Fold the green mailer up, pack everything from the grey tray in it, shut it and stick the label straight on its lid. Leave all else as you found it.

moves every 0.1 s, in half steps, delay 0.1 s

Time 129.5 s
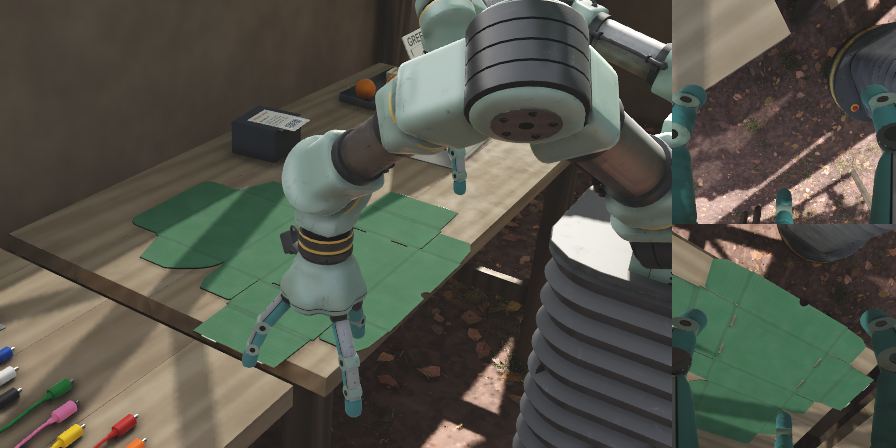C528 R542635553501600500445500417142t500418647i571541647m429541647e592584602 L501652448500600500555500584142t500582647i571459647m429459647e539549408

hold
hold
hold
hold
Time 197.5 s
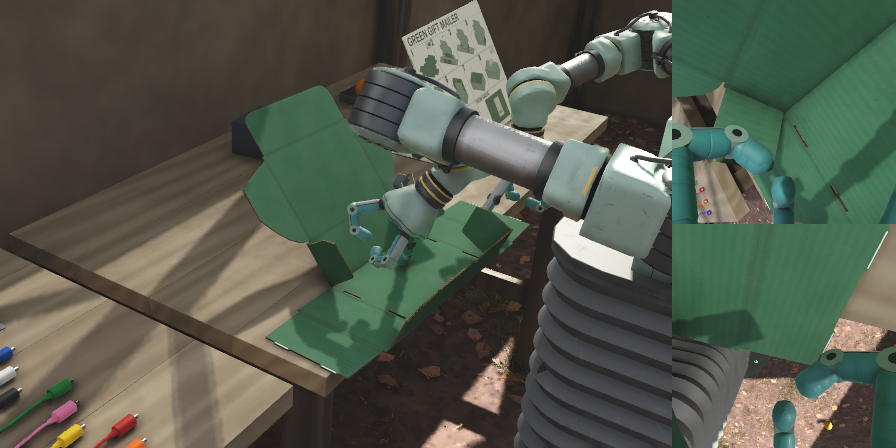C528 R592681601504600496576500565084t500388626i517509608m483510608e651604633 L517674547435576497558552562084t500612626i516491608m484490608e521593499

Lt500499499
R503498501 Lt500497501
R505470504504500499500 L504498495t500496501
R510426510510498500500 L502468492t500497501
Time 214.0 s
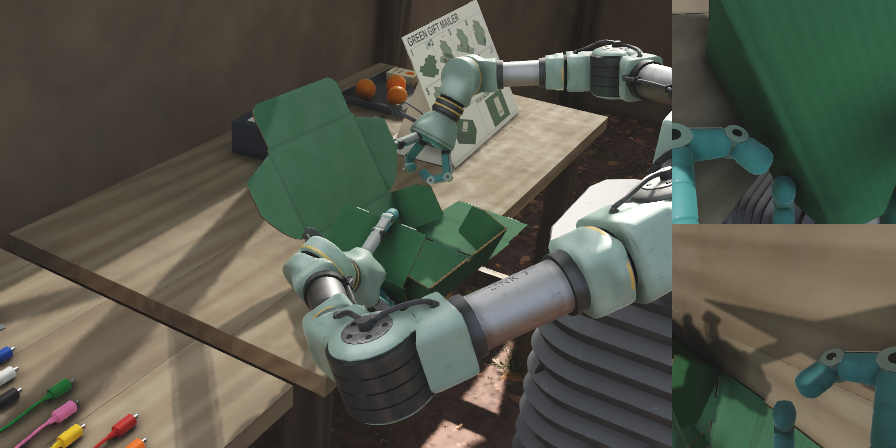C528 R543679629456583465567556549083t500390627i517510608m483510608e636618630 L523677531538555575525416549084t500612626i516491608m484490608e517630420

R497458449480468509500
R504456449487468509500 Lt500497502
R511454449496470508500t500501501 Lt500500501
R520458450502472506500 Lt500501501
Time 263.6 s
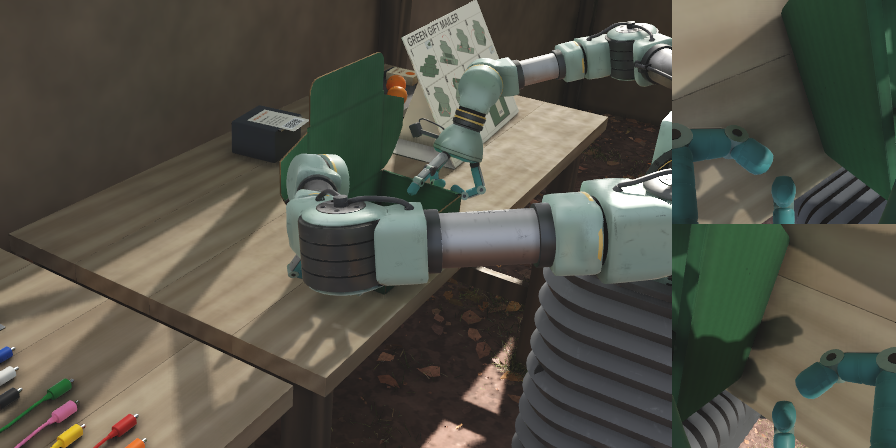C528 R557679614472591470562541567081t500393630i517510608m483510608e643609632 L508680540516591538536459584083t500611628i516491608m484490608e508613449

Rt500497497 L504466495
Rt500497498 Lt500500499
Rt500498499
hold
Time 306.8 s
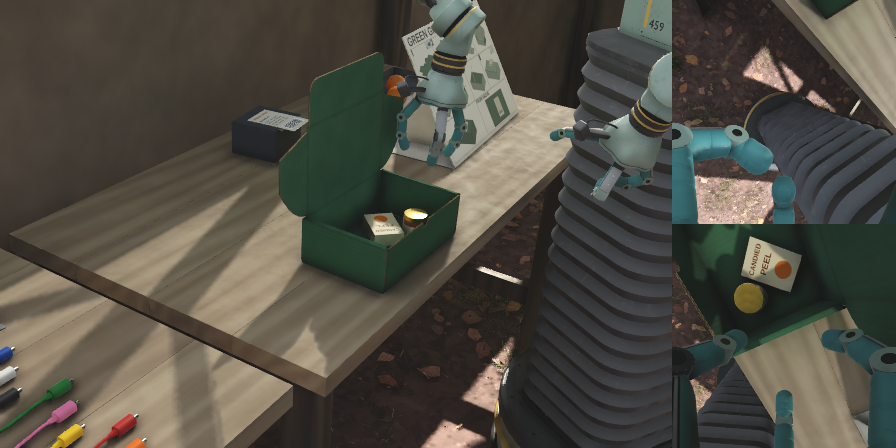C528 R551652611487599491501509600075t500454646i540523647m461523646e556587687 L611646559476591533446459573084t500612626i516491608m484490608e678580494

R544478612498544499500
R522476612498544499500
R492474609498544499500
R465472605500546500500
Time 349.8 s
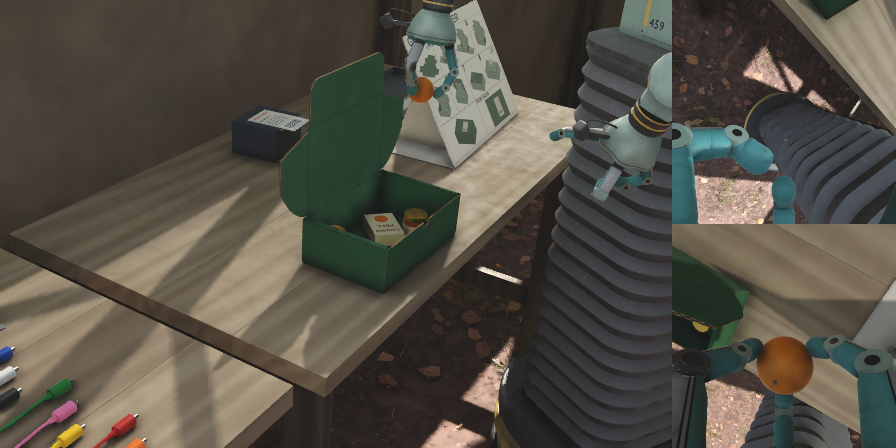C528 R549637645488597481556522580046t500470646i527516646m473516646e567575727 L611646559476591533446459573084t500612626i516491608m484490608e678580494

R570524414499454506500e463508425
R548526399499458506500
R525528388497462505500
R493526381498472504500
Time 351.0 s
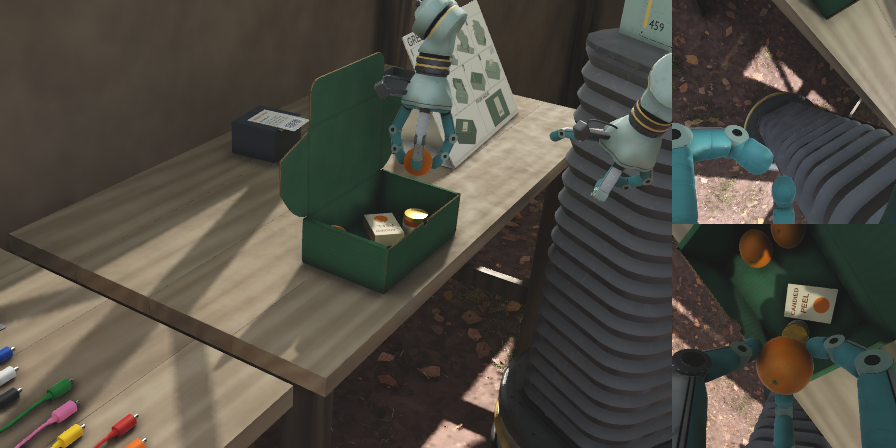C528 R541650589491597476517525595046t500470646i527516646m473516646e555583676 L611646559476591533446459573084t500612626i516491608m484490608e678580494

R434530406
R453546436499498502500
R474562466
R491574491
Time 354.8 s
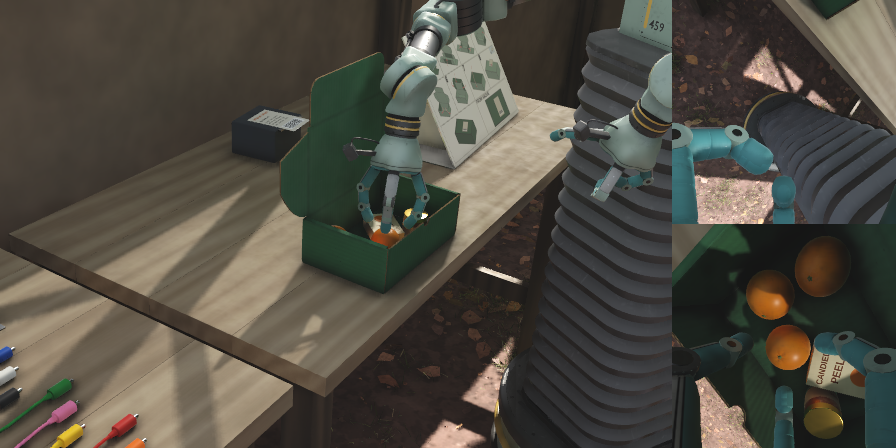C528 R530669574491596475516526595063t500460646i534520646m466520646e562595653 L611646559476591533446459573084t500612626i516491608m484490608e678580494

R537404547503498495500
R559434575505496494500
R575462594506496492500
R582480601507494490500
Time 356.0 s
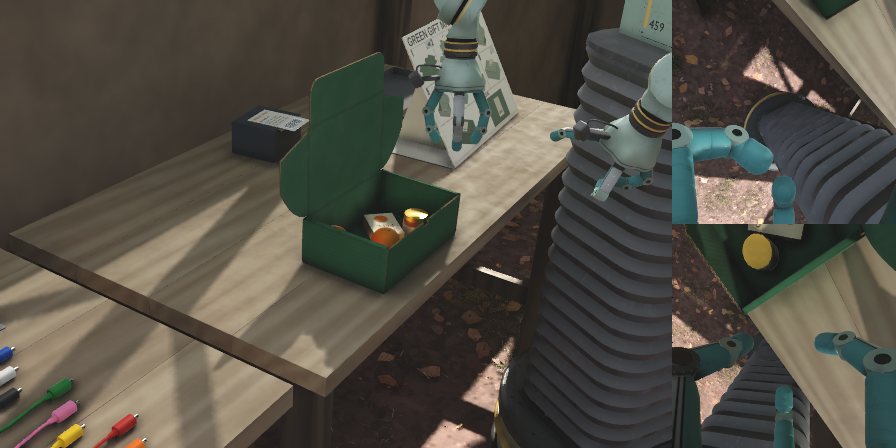C528 R564648616505599484511515598063t500460646i534520646m466520646e556579695 L611646559476591533446459573084t500612626i516491608m484490608e678580494

R586490603507494490500
R571492587507496490500
R545494555
hold
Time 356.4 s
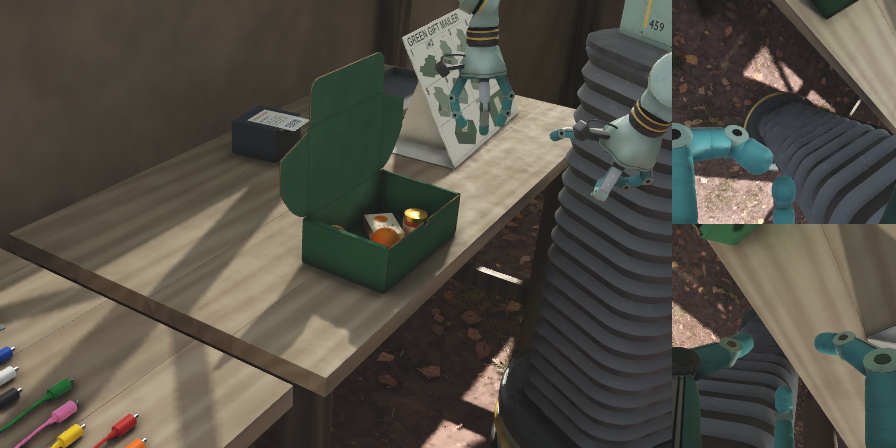C528 R578647634511599488509511599063t500460646i534520646m466520646e559578710 L611646559476591533446459573084t500612626i516491608m484490608e678580494

hold
hold
hold
hold
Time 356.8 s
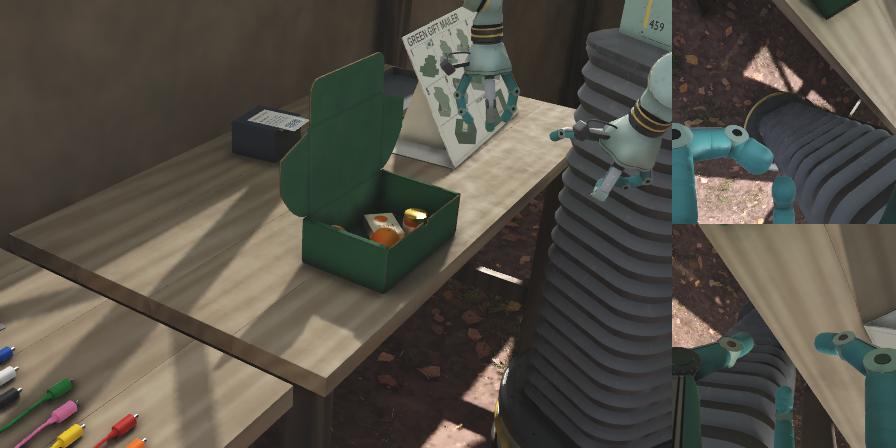C528 R580647637513599489509510599063t500460646i534520646m466520646e560579712 L611646559476591533446459573084t500612626i516491608m484490608e678580494

hold
R503500499
hold
hold
hold
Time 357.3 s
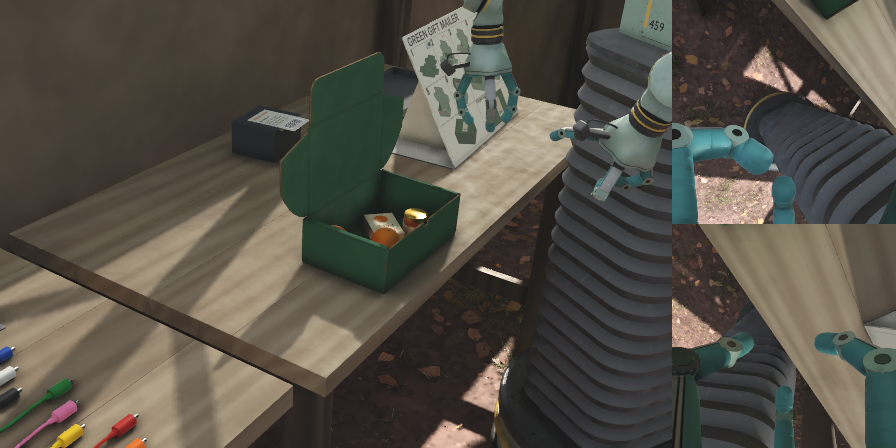C528 R580647637513599489509510599063t500460646i534520646m466520646e560579712 L611646559476591533446459573084t500612626i516491608m484490608e678580494

hold
Rt500503501i499500501m500500501
Rt500516503i500501504m499500505
Rt500538501i488496507m511493508
Rt500555492i481493507m517489507
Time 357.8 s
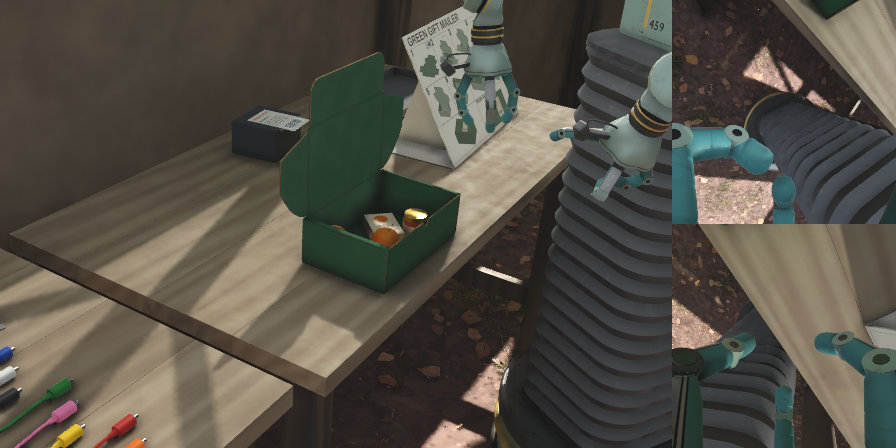C528 R580647636513599489509510599061t500465648i534520648m465520648e560579712 L611646559476591533446459573084t500612626i516491608m484490608e678580494

Rt500556481i481493505m519489504
Ri488495502m513492501
hold
Rt500502498i495497499m502499499
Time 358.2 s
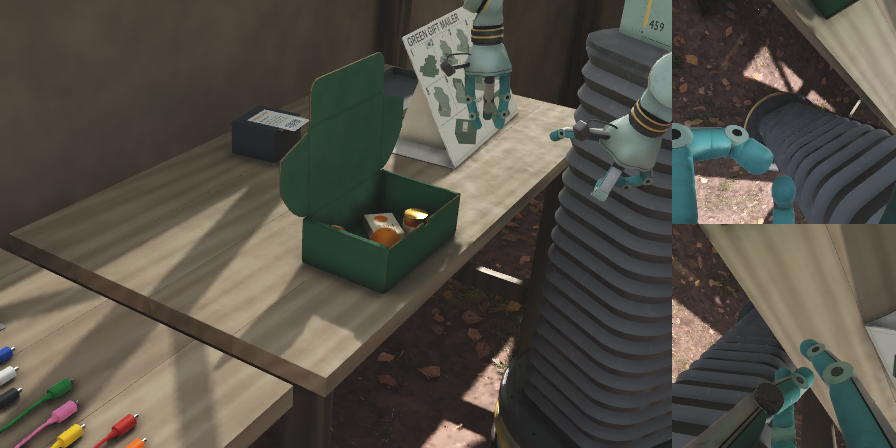C528 R580647636513599489509510599032t500528635i518515656m481510656e560579712 L611646559476591533446459573084t500612626i516491608m484490608e678580494

Rt500492506i494495493m506497493
Rt500485510i495494477m504498478
Rt500474513i502497461m501500462
Rt500479509i508501464m493504462
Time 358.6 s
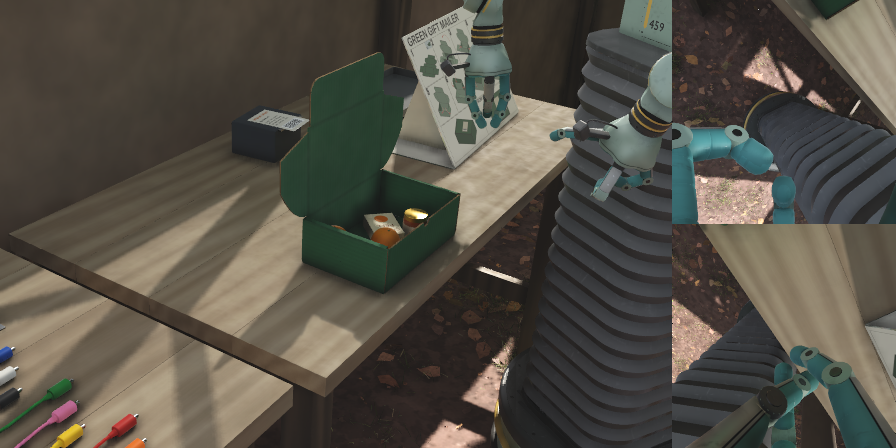C528 R580647636513599489509510599014t500524637i508508647m490505647e560579712 L611646559476591533446459573084t500612626i516491608m484490608e678580494

Rt500483508
Rt500490505i502503486m499503489
Rt500493502i502502494m498502497
Rt500495501m499501498
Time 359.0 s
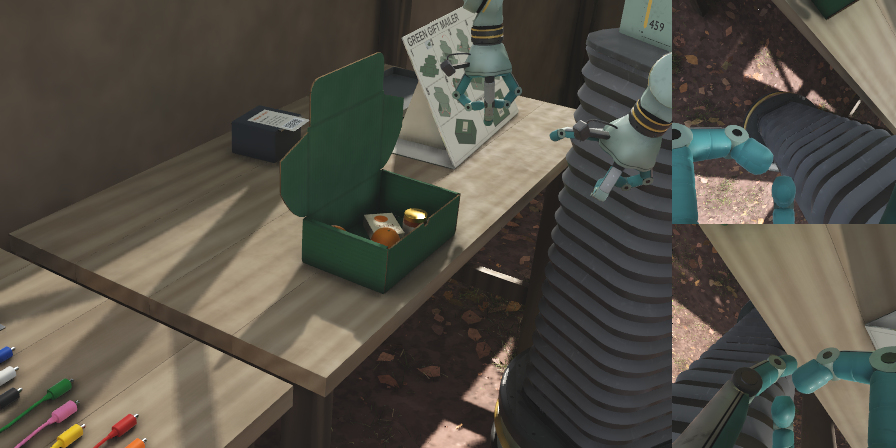C528 R580647636513599489509510599011t500505645i515508611m484508611e560579712 L611646559476591533446459573084t500612626i516491608m484490608e678580494

Rt500495502
Rt500495501
Rt500495501
Rt500495501
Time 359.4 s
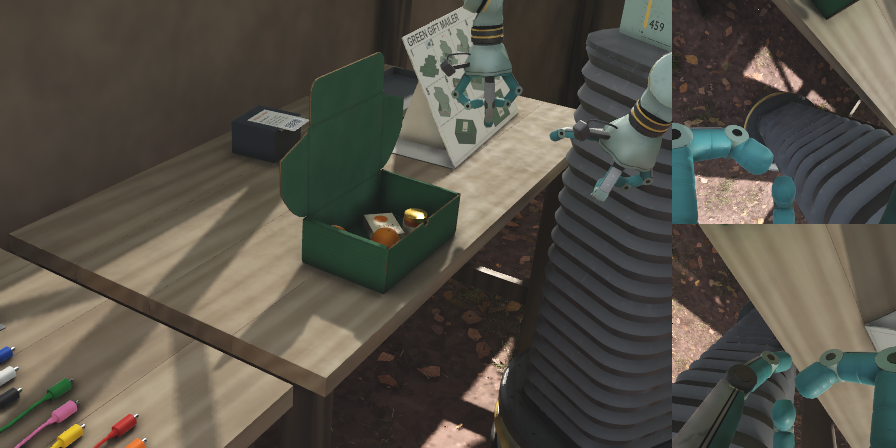C528 R580647636513599489509510599010t500499647i516509608m484509609e560579712 L611646559476591533446459573084t500612626i516491608m484490608e678580494

Rt500495501
Rt500488505
Rt500488505
Rt500489503
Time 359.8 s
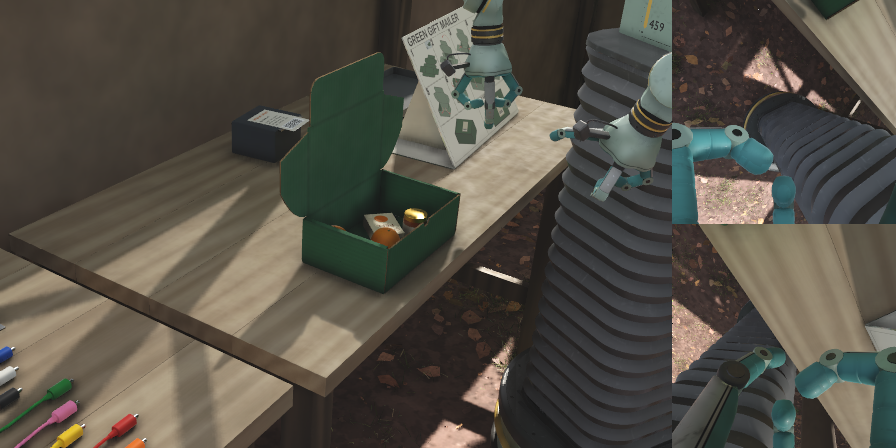C528 R580647636513599489509510599015t500491649i516509608m484509609e560579712 L611646559476591533446459573084t500612626i516491608m484490608e678580494

Rt500490502
Rt500490502
Rt500489502
Rt500490501
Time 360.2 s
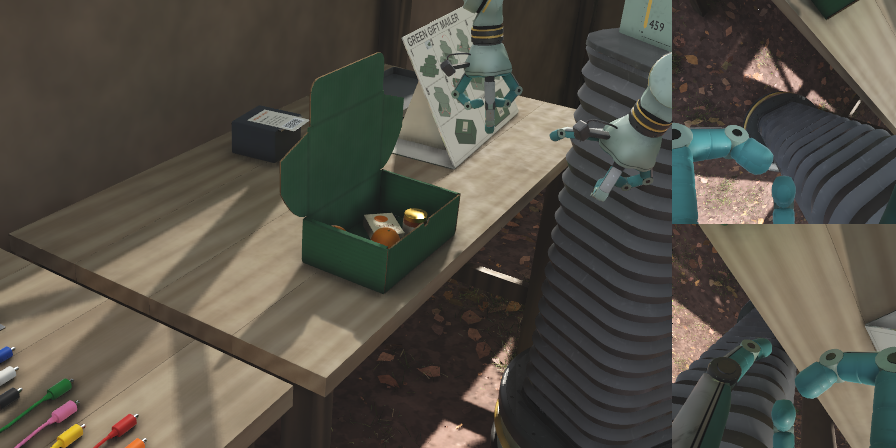C528 R580647636513599489509510599025t500476654i516509608m484509609e560579712 L611646559476591533446459573084t500612626i516491608m484490608e678580494

Rt500490501
Rt500490500
Rt500490500 B500502499
Rt500490500 B502506493
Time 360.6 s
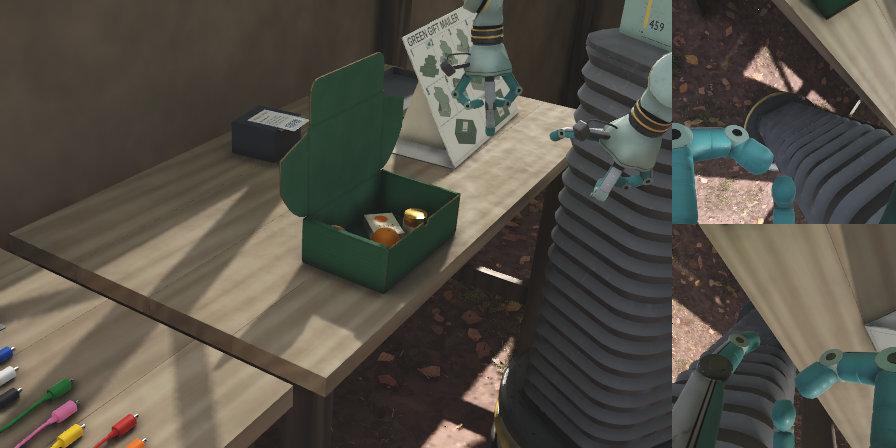C528 R580647636513599489509510599033t500464655i516509608m484509609e560579712 L611646559476591533446459573084t500612626i516491608m484490608e678580494

Rt500490500 B505513485
Rt500490499 B508520477
Rt500490499 B510528469
Rt500490499 B512535461
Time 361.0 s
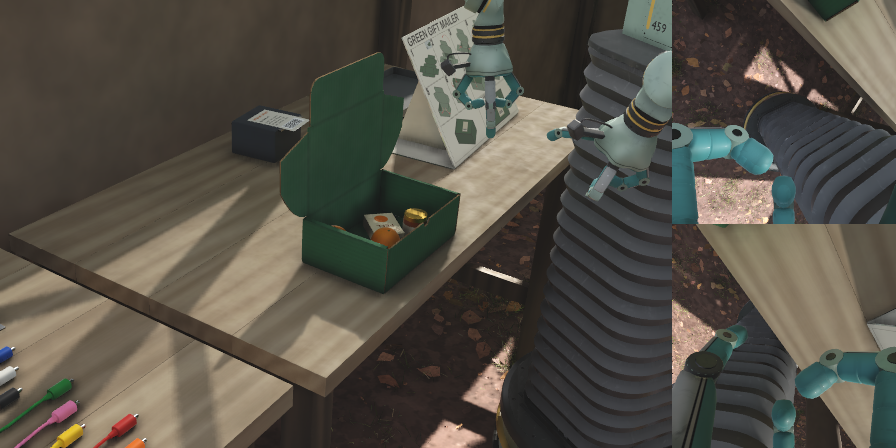C528 R581647636512599488513511599042t500451655i516509608m484509609e564579711 L608646557477591533449460576084t500612626i516491608m484490608e673580489

Rt500490498 B515541454
Rt500490498 B518546447
Rt500490498 B520551441
Rt500490497 B522555436
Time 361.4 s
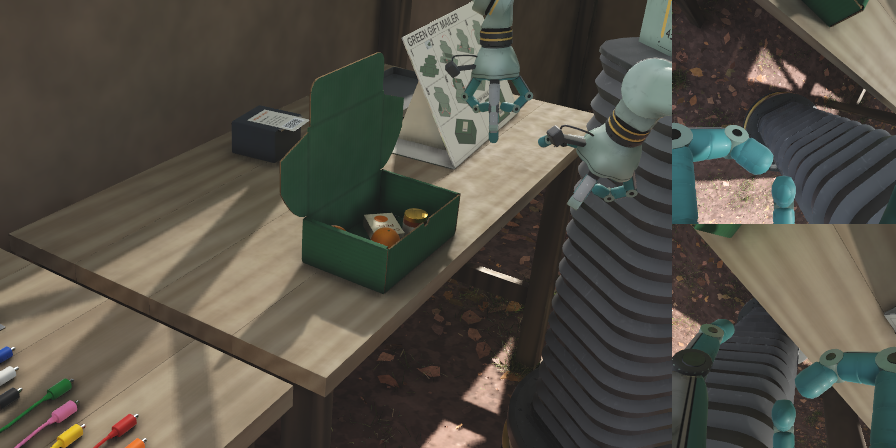C528 R583647630510599487526510596050t500438653i516509608m484509609e576579708 L600646549482591536459459582084t500612626i516491608m484490608e655580473

Rt500490497 B524559432
Rt500490497 B526562428
Rt500490496 B527564425
Rt500491496 B527566424
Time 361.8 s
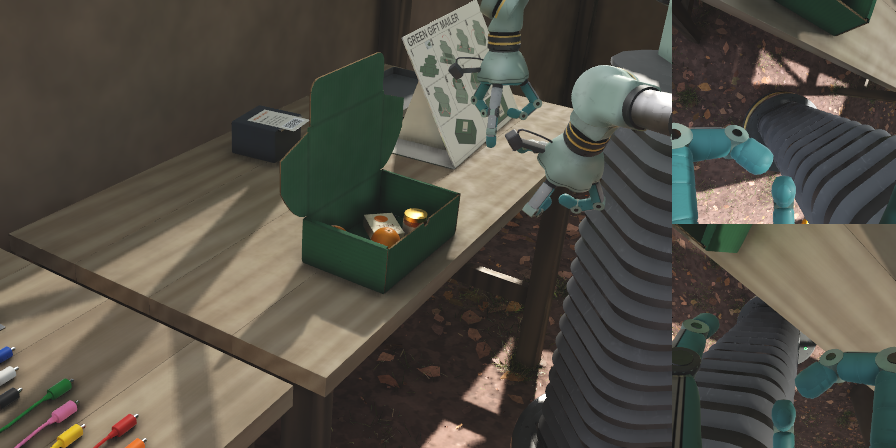C528 R584647623508599485545510589059t500426649i516509608m484509609e593579700 L585646540490591539476459588084t500612626i516491608m484490608e623580455

Rt500491496 B527567423
Rt500491495 B528567422
Rt500491495 B528566423
Rt500491495 B526564426
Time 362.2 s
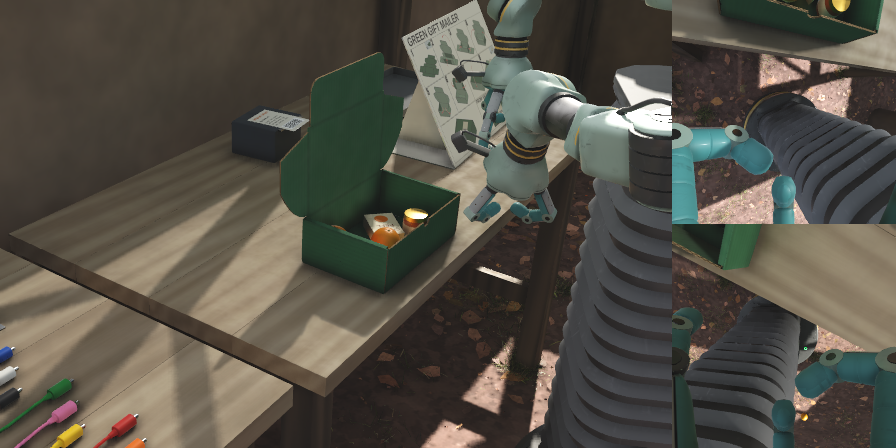C528 R584647614504599484564510576066t500414644i516509608m484509609e610579687 L565646533499591541497459591084t500612626i516491608m484490608e583580442

Rt500490494 B525562428
Rt500490494 B524559431
Rt500491493 B522556436
Rt500491493 B520551442
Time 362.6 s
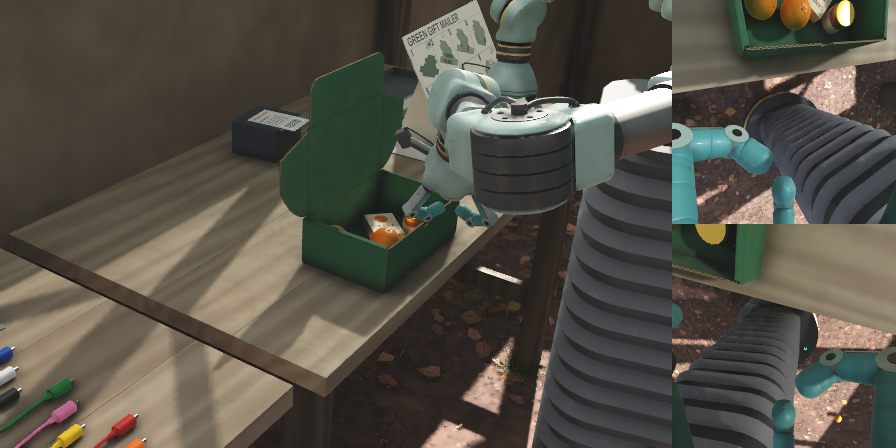C528 R582647606500599483579510561075t500402637i516509608m484509609e624579672 L546646531508591540517459590084t500612626i516491608m484490608e544580438

Rt500492493 B518546447
Rt500492493 B516540454
B513534461
B510527468
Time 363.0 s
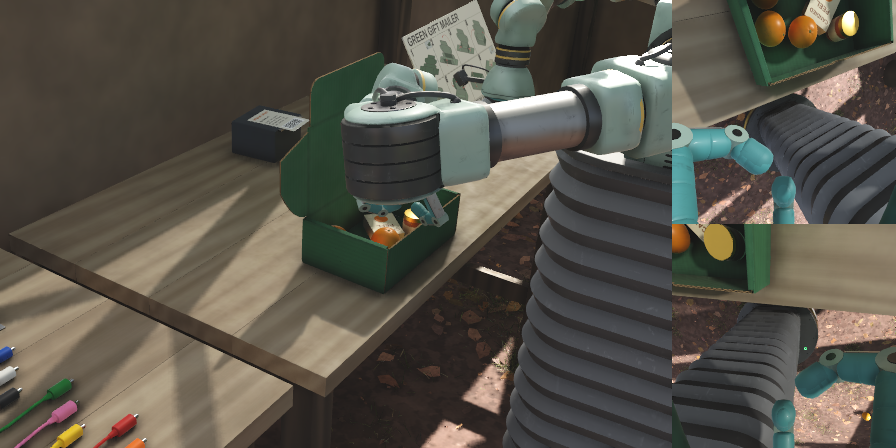C528 R579647600498599483588510547082t500391628i516509608m484509609e631579659 L532646532514591538531459586084t500612626i516491608m484490608e515580441

B507521476
B504514485
B502506493
hold
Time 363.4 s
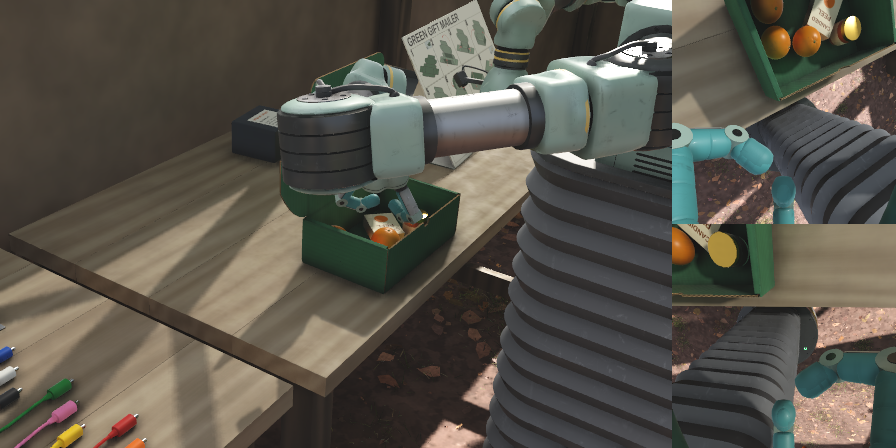C528 R578647598497599484591510540083t500389626i516509608m484509609e634579653 L525646533517591537538459583084t500612626i516491608m484490608e502580444

hold
hold
hold
hold
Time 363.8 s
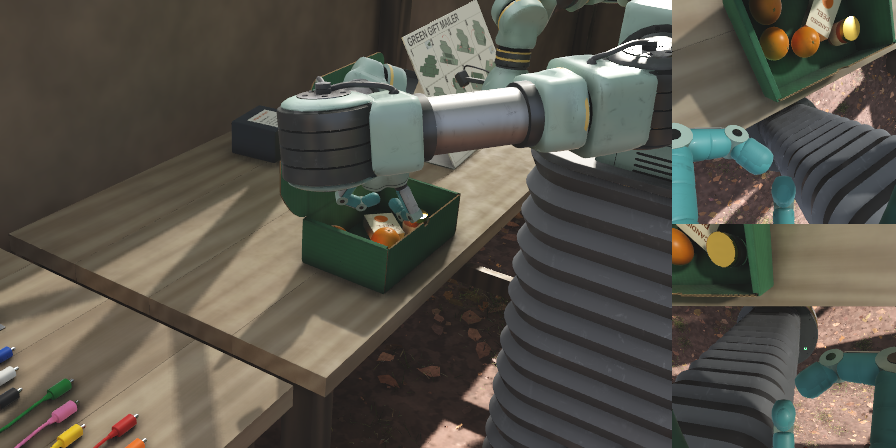C528 R579647599496599483591510540083t500389626i516509608m484509609e634579652 L526646534517591537538459583084t500612626i516491608m484490608e501580444

L470506482500504500500
L438514468498508501500
L415522457497512502500
L410522456497512502500
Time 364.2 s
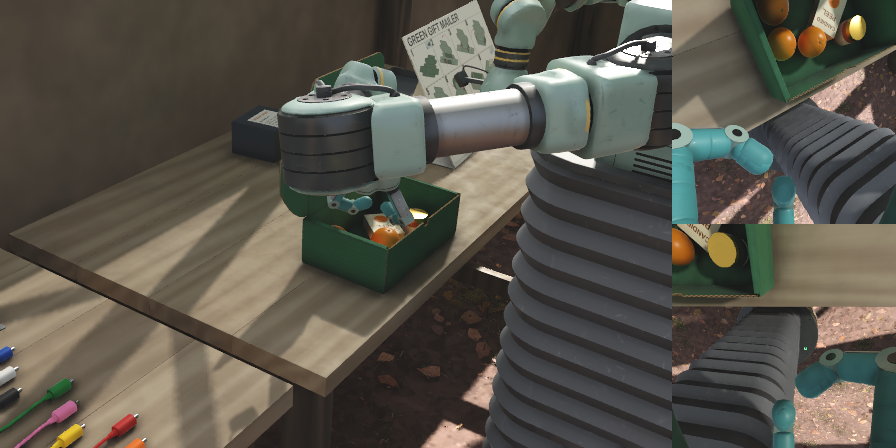C528 R578647598496599484591510540083t500389626i516509608m484509609e634579652 L521647532518591536540460582084t500612626i516491608m484490608e502580441

L409522455497512502500
L409522455497512502500
L410524453498512504500
L410524453498512504500
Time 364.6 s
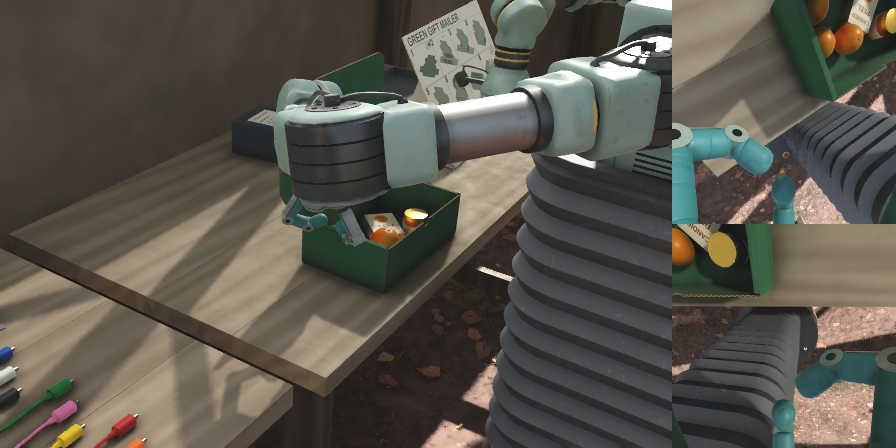C528 R578647598496599484591510540083t500389626i516509608m484509609e634579652 L505652524520592533546462580084t500612626i516491608m484490608e504580436

L411522455498512504500
L410522456495512503500
L408522465495514503500
R499502496 L410522473495514503500
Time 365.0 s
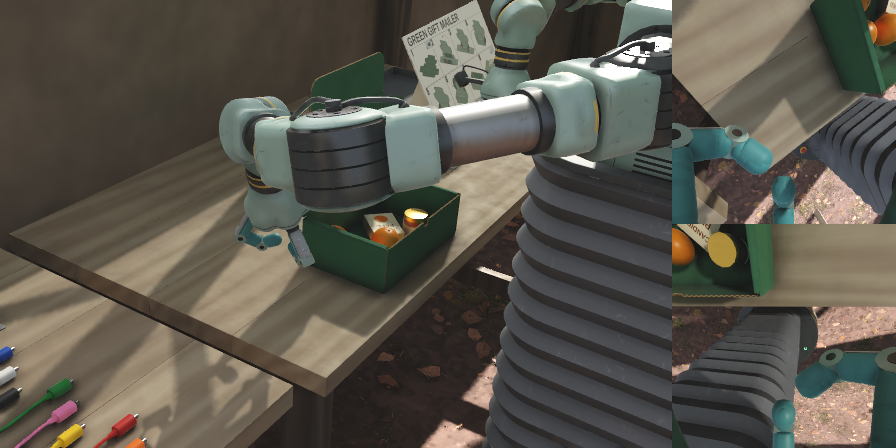C528 R578647598496599484591510540083t500389626i516509608m484509609e634579652 L489656516520593530552463577084t500612626i516491608m484490608e505581436

R481526477492506499500 L412518494498514504500
R462550453485512496500 L417516515496512505500
R447558432481518494500 L428512537496510505500
R440550420483520493500 L437508552495510503500
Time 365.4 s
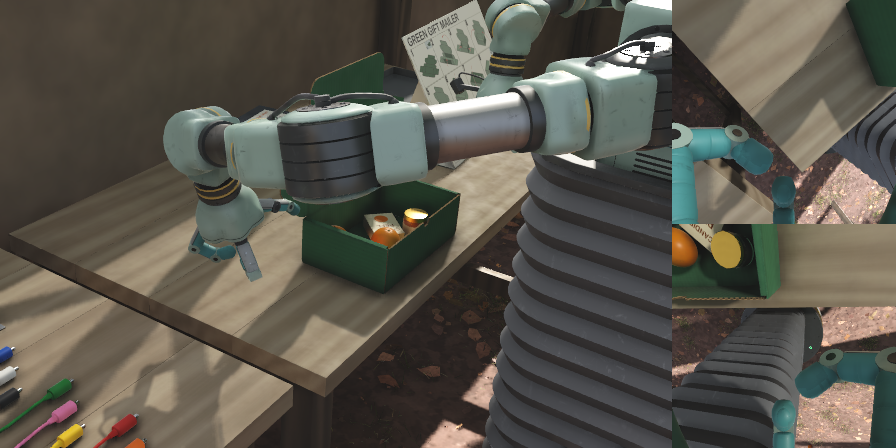C528 R575651595497598480592510537083t500389626i516509608m484509609e630582651 L473660513521594527559466573084t500612626i516491608m484490608e502583444

R439534411484522492500 L445504561497508502500
R440522403489522491500 L450502565498508504500
R441512400490524493500 L456502566498508504500
R440510398493524493500 L466502566498508504500
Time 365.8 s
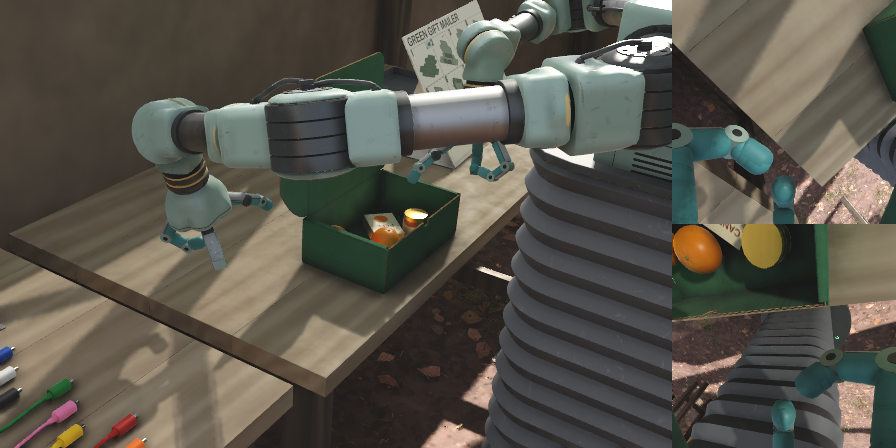C528 R564659580499596471597508524083t500389626i516509608m484509609e615593645 L462662523522595524563468571084t500612626i516491608m484490608e498585461

R438508399491524491500 L488504565
R436508400491522491500 L508504563
R438508399491522491500 L526502557500502500500
R441506404493522493500 L533500550
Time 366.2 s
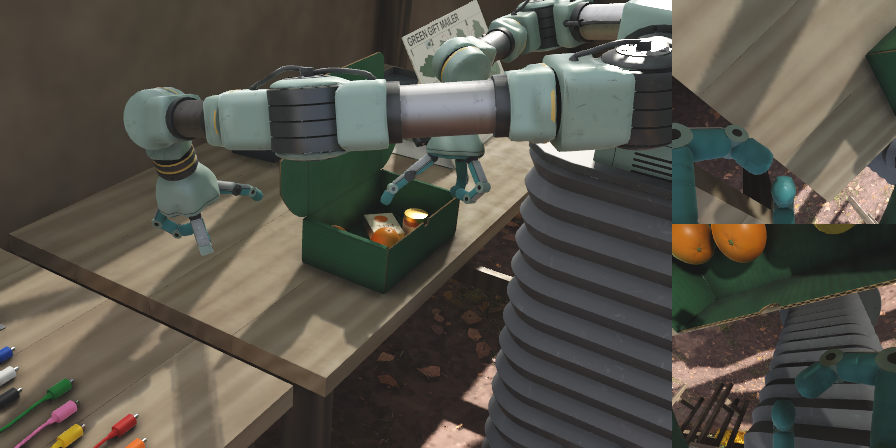C528 R553661562500594466599503510083t500389626i516509608m484509609e599599635 L457663534521595522566469569084t500612626i516491608m484490608e497587477

R460504433494516495500 L530498535502500499500
L517498517
R497498492
hold
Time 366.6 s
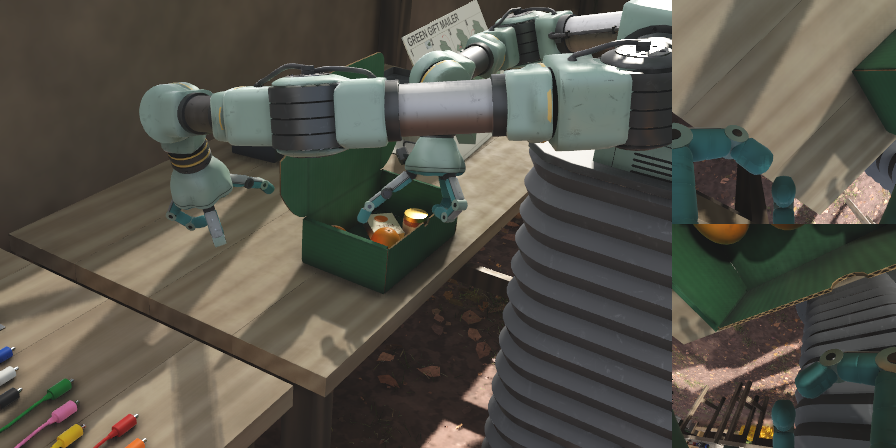C528 R545662549501593463600499500083t500389626i516509608m484509609e589604625 L461664541522595522566469568084t500612626i516491608m484490608e497587480

hold
hold
hold
L504496499
R504498502 L507494500
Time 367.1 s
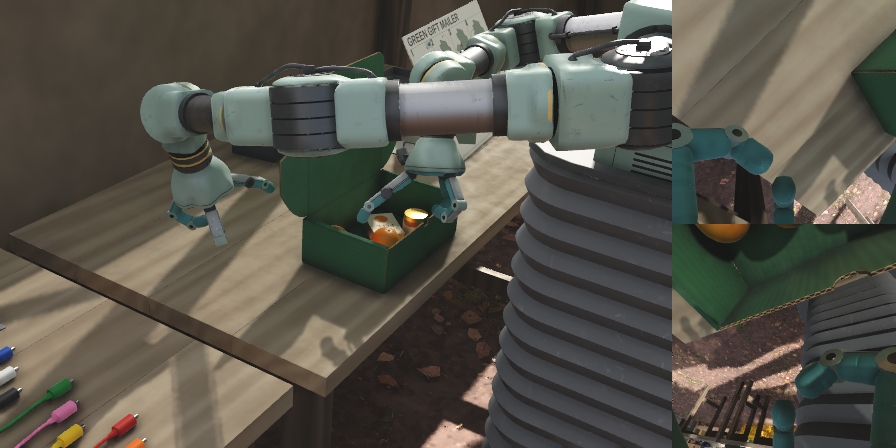C528 R545662549500593463600499500083t500389626i516509608m484509609e589604625 L461664541522595523566468568084t500612626i516491608m484490608e497587480

hold
hold
hold
hold
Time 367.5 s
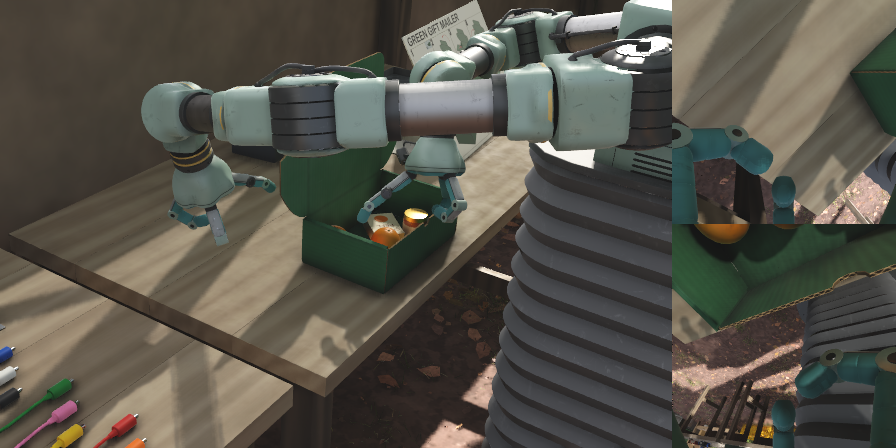C528 R545662549500593463600500500083t500389626i516510608m484509609e590604625 L462663541522595523566468568084t500612626i516491608m484490608e497587480

R502514499
R499530498
R500538497
R500532500 L509498499
R503528500 L527496490
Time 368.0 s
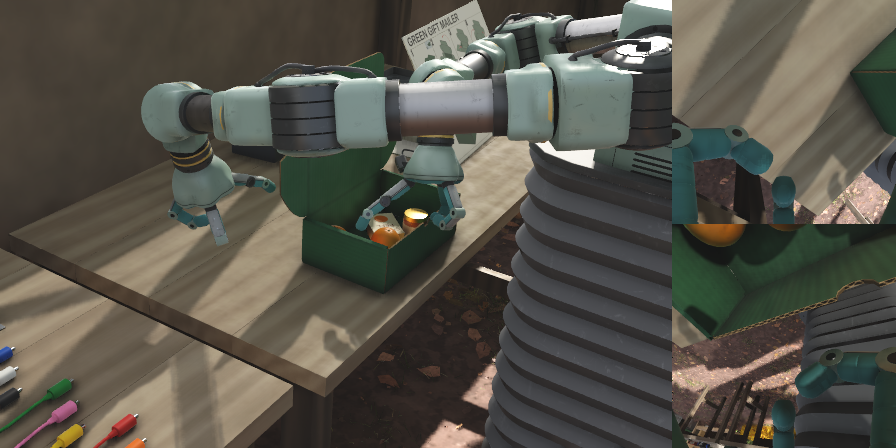C528 R545666549500593463600499500083t500389626i516509608m484509609e590606624 L462663541522595523566468568084t500612626i516491608m484490608e497587480

R503524500 L549496480502500499500e498486450
R504516499 L564492466500494500500e498482425
L573492458497488502500
Rt500500501 L576492455492476506500
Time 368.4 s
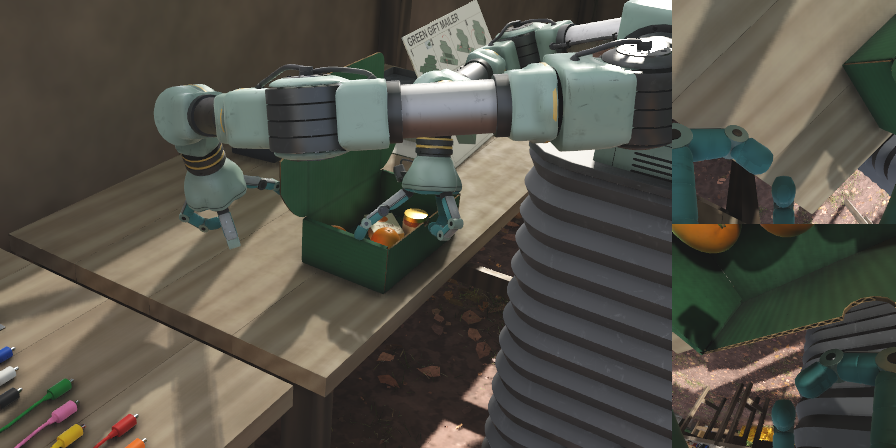C528 R544670549499593463600501500083t500389626i516509608m484509609e591609624 L468663539522595523565468569084t500612626i516491608m484490608e497585472

Rt500501501 L582492456490468507500
R504504502t500501502 L583490465489462508500
Rt500503503 L583490475490460507500t500500499
L579488483489460505500
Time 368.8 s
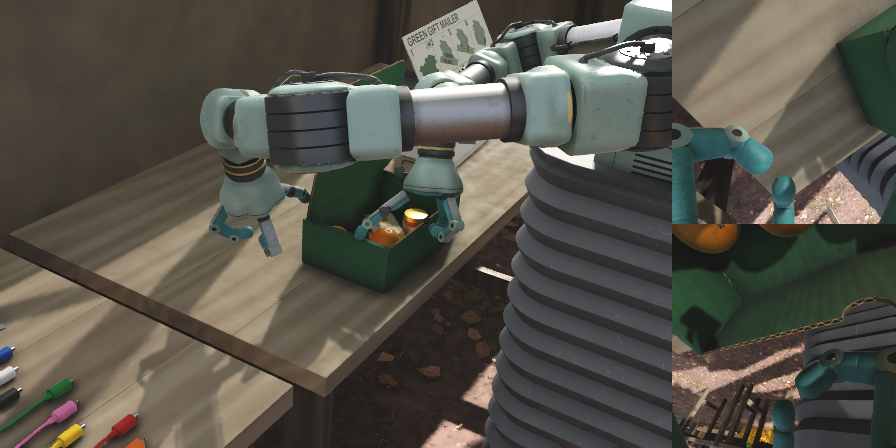C528 R545670548498593463600502500084t500387625i516510608m484509609e591609624 L481662531514597521553475581084t500611627i516491608m484490608e498582457

Rt500504503 L575488488489460505500
Rt500504504 L574488494488460504500t500502499
Rt500505504 L573488499488460504500t500504498
L568484513488460504500t500504498
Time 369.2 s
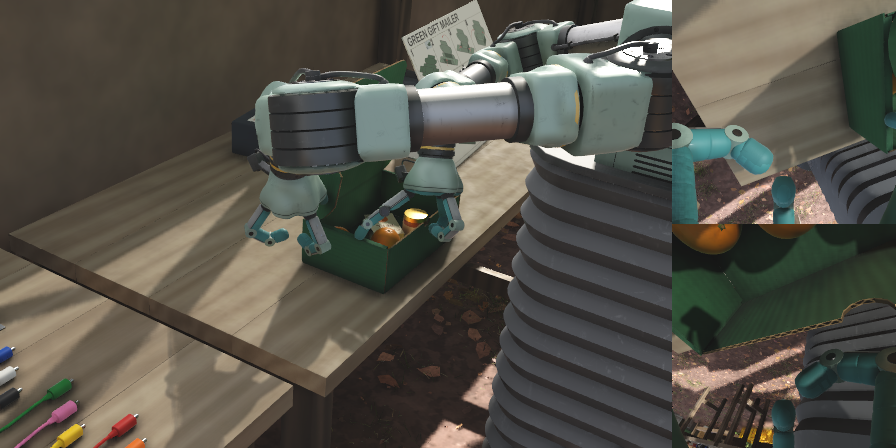C528 R544670549498593463600503500084t500388626i516510608m484509609e591609624 L493661528506598517531482593083t500610627i516491608m484490608e499580452

L563480526488460501500
Rt500505504 L559478539488460501500t500501499
L557476543490460500500t500499500
Rt500505504 L552476552488460501500t500498501
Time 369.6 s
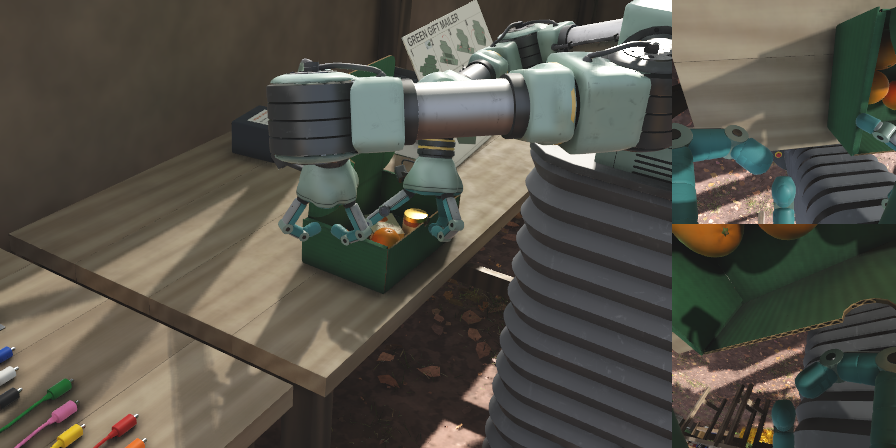C528 R544670549497593463600503500083t500389627i516510608m484509609e591609624 L504658531501599511507489599085t500613626i516491608m484490608e498579458

L545476556487460499500t500497500
L535480566487460499500t500497500
L524484571490462500500t500499500
L508494573494466499500t500503499
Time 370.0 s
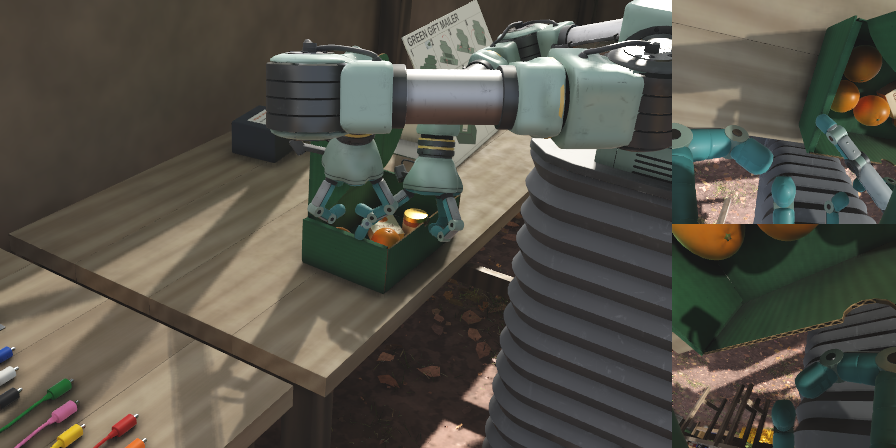C528 R544670549497593463600503500083t500389626i516509608m484509609e591609624 L512655540499600505482495598082t500608628i516491608m484490608e497578472

Rt500504504 L496500567497474500500t500505497
L492502547500484500500t500506496
Rt500503504 L496500518500494500500t500506496
Rt500504504 L506496474500510500500
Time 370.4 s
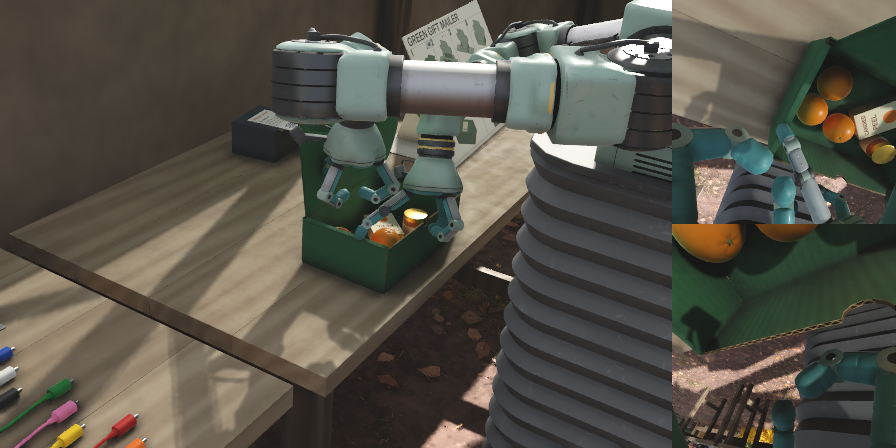C528 R544670549498593463600503500084t500388626i516509608m484509609e591609624 L512654552499600502465498594083t500610627i516491608m484490608e497579484

R506500501 L510492434500524500500t500505497
R508480504t500503502 L503496407503534500500t500502498
R515458514501500494500t500501501 L494502399506534501500t500498500
R531446544503496498500t500500499 L509506413503526498500t500498501
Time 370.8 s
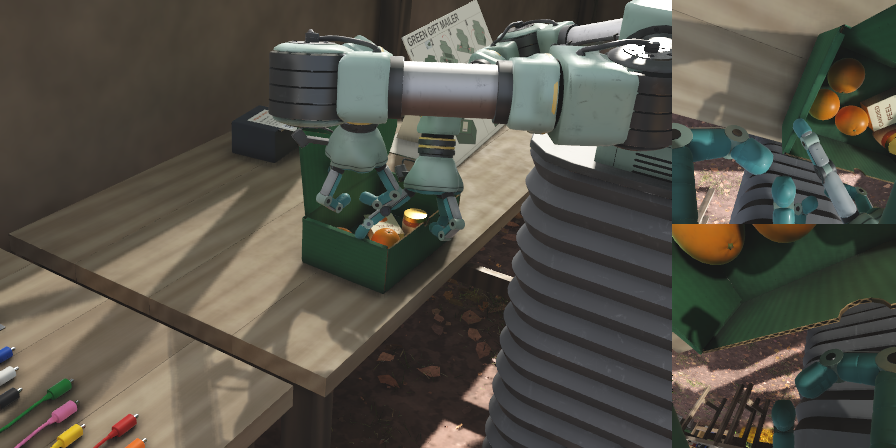C528 R545670549498593463600502500083t500389627i516509608m484509609e591609625 L512654544499600502476498597086t500615625i516491608m484490608e497578476

R550450577504490502500 L531502434504514495500t500497501
R566468603506484508500 L552498453501506492500t500499500
R571484614508478511500 L563498467502500489500t500499500
R571494617509474513500 L570502494502496486500t500501500e500516497
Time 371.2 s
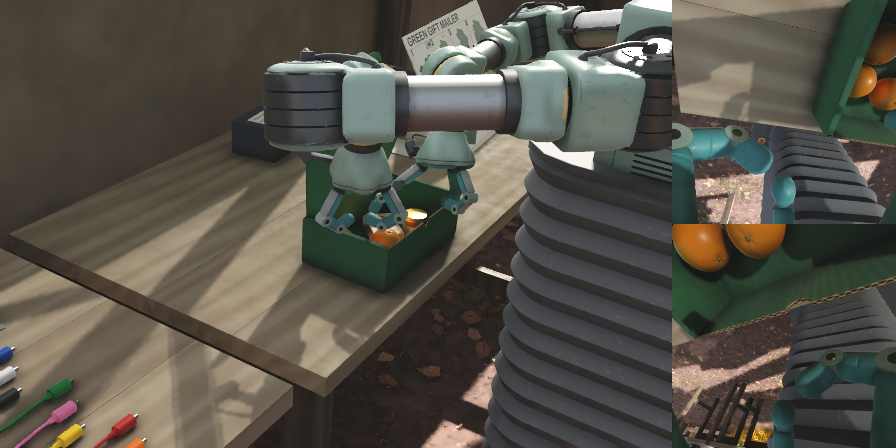C528 R551662560499594465600503505083t500389626i516509608m484509609e599601634 L516655531502600505487495599083t500611626i516491608m484490608e497578462

R565496616509472513500 L575508523504490482500e497522524
R562496615509472513500 L578512547505488479500
R564496617509472513500 L577514560502486479500
R562494615509474513500 L576512571502486479500
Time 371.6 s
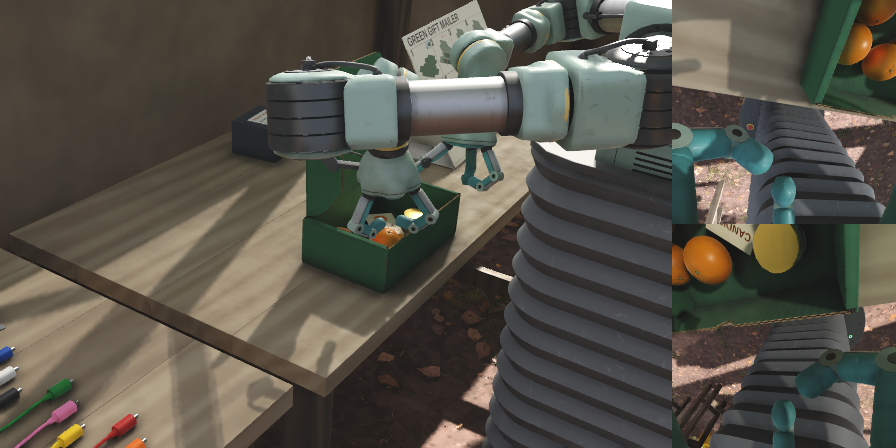C528 R563661581496595469597511521083t500389626i516510608m484509609e617595645 L528656533511599508482494598084t500612626i516491608m484490608e497582465

R561494616509472513500 L573510575502486482500
R553494619511472512500 L571510579503488483500
R541494623514470510500 L568508582502490486500
R523492626518468504500 L566508583501490487500
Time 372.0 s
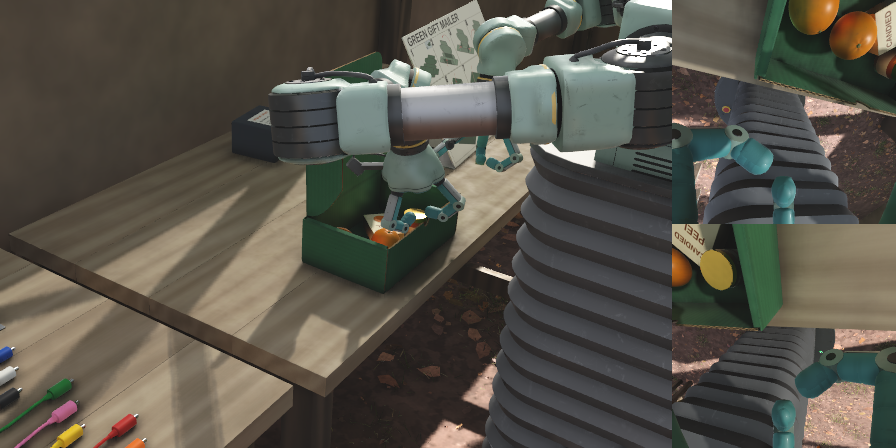C528 R573661602493596474591517537083t500389626i516510608m484509609e636589652 L541658546522597510474496596084t500612626i516491608m484490608e498589478

R506492629520464500500 L565508584502490489500
R489490629523464498500 L565508584502490489500
R479488626525462494500 L563506585502490489500
R472486623527462493500 L565506584501490487500
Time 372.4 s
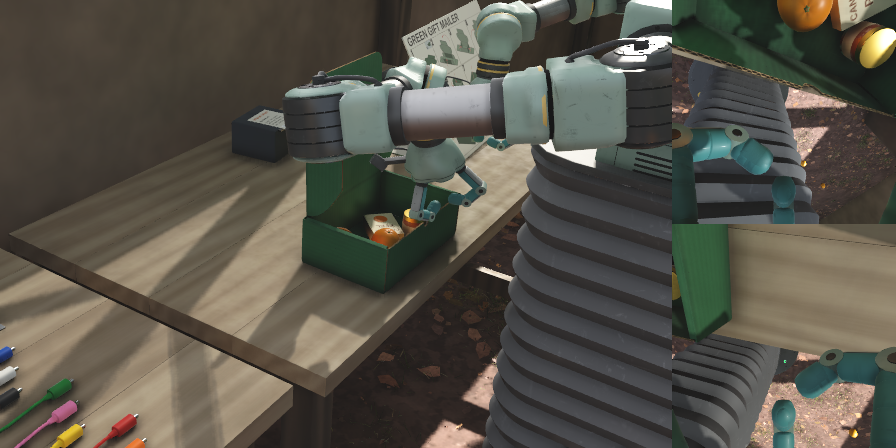C528 R575660625495598483581514557083t500389626i516510608m484509609e643583653 L553660561528595512468498595084t500612626i516491608m484490608e501595494

R465486620525462494500 L561506579502492489500
R449486615522460497500 L543504553501494492500
R433488606519458496500 L523500525
R412490590513458498500
